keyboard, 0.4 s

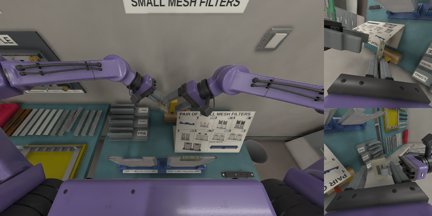R 41 348 263, -74 67 7, -67 -74 0, 66. L -7 371 307, 67 74 0, -74 67 0, 10. Base. Head 0 55. Camera 1451, 0 82 58, 100 0 0

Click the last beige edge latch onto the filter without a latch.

R> d1 L> x10
